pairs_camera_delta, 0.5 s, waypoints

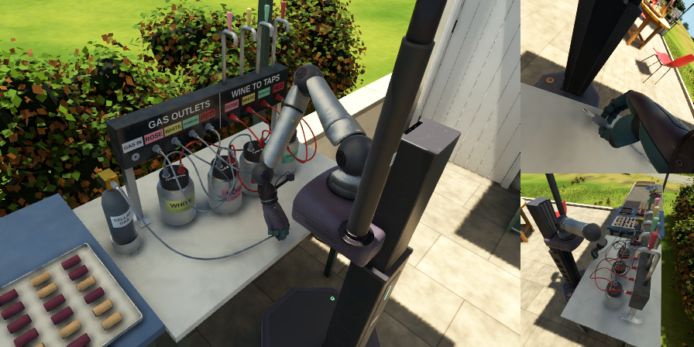R 63 213 1256, -7 69 72, 50 64 -57, 10, tips 15 35 124, 23 62 126, 7 57 125, -10 42 56, -22 42 51. Base. Camera 993, 5 -78 -62

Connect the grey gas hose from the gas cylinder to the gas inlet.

position x=-64 y=-78 z=-100 rotation rx=+8.0 ry=-18.3 rz=-8.0 grip=-10 thumb thumb_x=+3 thumb_y=+26 thumb_z=-11 index index_x=-2 index_y=-13 index_z=-4 middle middle_x=-1 middle_y=-13 middle_z=-6 ring ring_x=-1 ring_y=+1 ring_z=+0 little little_x=+0 little_y=+0 little_z=+0 | base forward=+0 left=+0 turn_left=+0.0
